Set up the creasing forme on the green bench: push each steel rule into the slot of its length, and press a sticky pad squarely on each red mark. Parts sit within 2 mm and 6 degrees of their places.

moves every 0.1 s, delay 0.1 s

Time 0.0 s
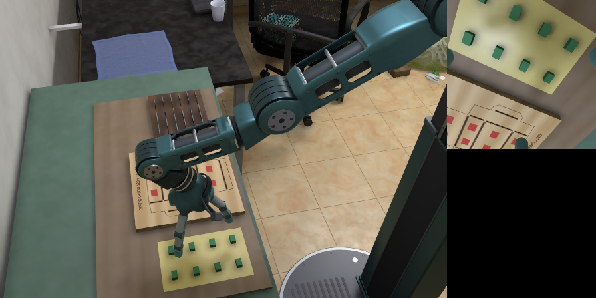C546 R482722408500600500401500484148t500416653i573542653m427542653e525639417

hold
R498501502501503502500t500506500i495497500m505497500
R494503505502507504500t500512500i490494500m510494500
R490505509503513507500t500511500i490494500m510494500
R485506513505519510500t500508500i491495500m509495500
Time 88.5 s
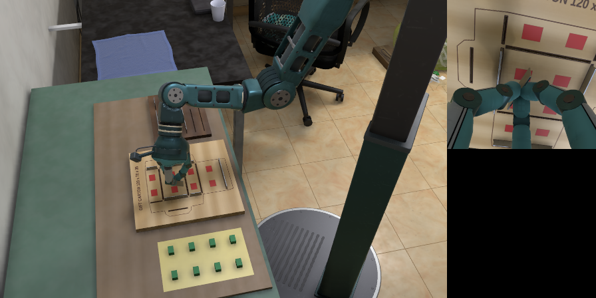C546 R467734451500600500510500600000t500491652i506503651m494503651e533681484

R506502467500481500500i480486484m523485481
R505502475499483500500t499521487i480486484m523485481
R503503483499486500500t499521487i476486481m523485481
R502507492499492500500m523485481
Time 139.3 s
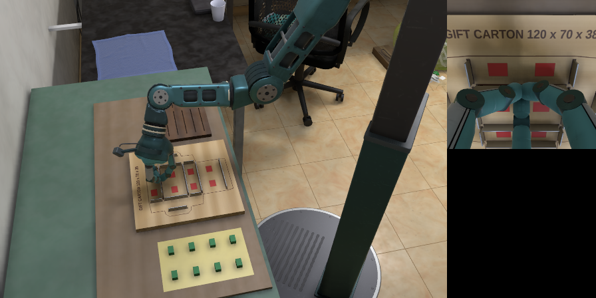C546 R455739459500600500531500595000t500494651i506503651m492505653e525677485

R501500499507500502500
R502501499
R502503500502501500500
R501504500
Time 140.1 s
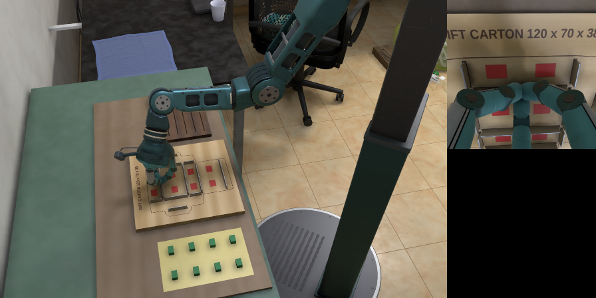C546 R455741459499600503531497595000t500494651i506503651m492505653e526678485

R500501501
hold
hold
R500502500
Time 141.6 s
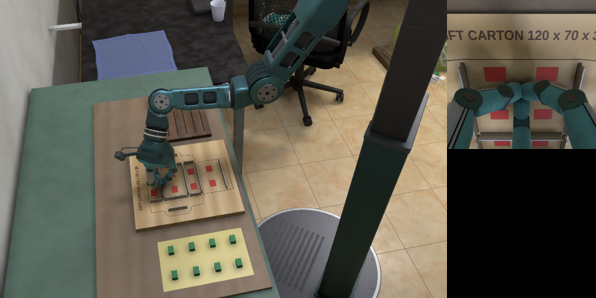C546 R455743459500600500531500595002t500491651i507504650m491505651e525678485

Rt500492502i508504502m494504502
R501499501t500493502i506503502m494503502
R500492501t500494502i505503502m495503502
R501486499t500498501i502501501m498501501
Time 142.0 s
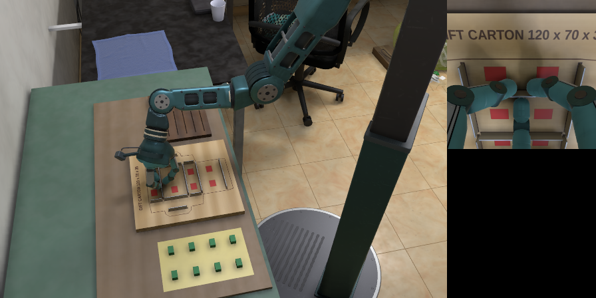C546 R455742459500600500531500595016t500484652i515508652m486508652e526678485

R503483497t500505498i494497497m506496497
R510487493t500503500i497498500m502499500
R517493487t500503499i496498498m504498498
R527498478t500506497i492495496m508496496
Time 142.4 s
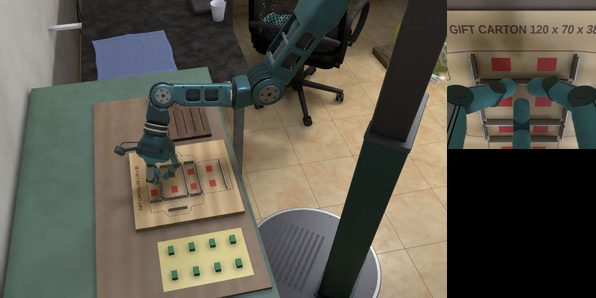C546 R457736457500600500531500595014t500484652i513508651m488507651e528679485

R536499470t500500501i501500501m499501501
R543500466t500498501
R545501465
R545502464
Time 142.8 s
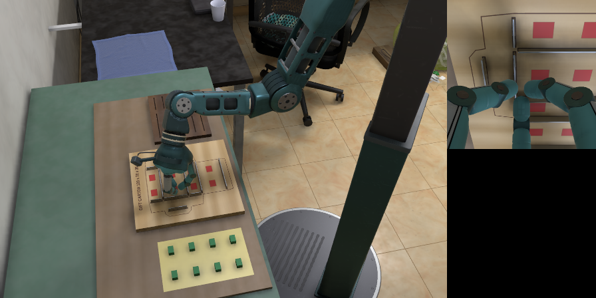C546 R473736444500600500531500595013t500485652i513507652m487507652e542684483

R543502464
R543504464
R543505465
R543506467
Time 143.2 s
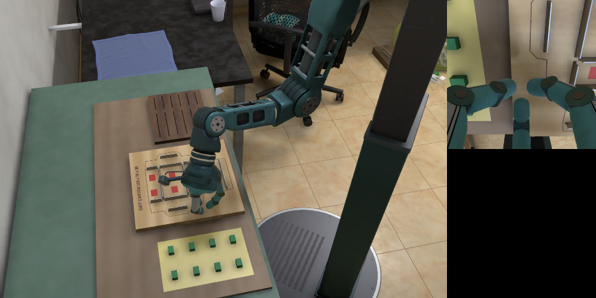C546 R489737431500600500531500595015t500484652i514508653m486508653e550686482

R539505469
R532505474
R523505481
R513504490
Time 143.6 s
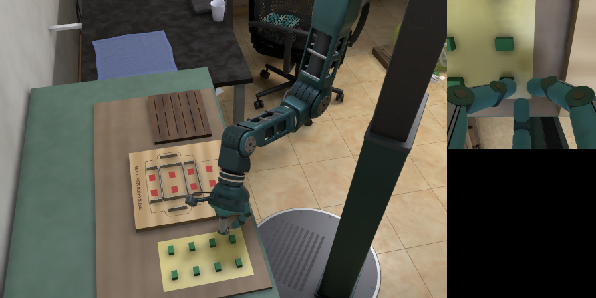C546 R505739418500600500531500595015t500484652i514508653m486508653e556687482

R505502496
hold
R500499500500499500500
hold
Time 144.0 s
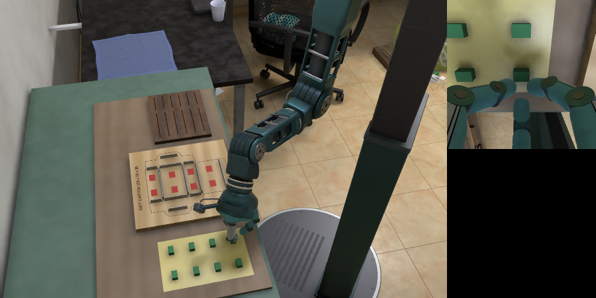C546 R508740415500600500531500595015t500484652i514508653m486508653e557687481

hold
Rt500490500i506503499m512493493
hold
Ri507504500m512493493
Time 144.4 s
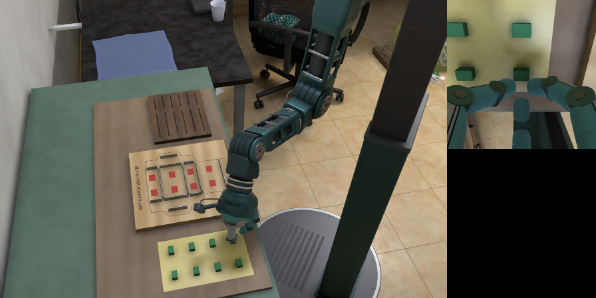C546 R508740415500600500530500595015t500482652i515508652m489506651e557687481

Rm509495495
Rm506497496
hold
hold
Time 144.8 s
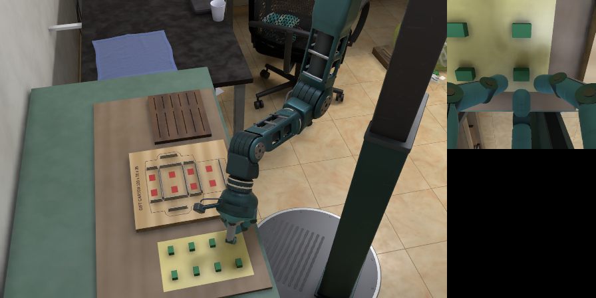C546 R508740415500600500530500595019t500475652i521512652m503498643e557687481

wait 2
R499505500
R499509500
R499511500
R500510500
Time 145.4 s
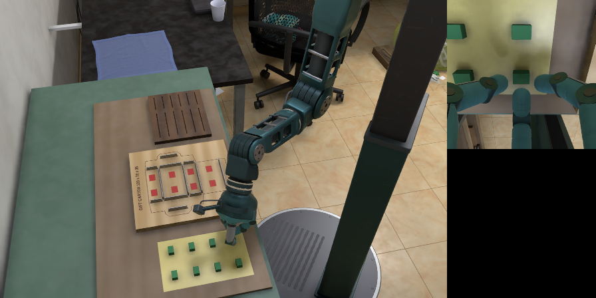C546 R508742415500600500530500595020t500475652i521512652m503498642e557687481

R500508500
R500506500
hold
hold
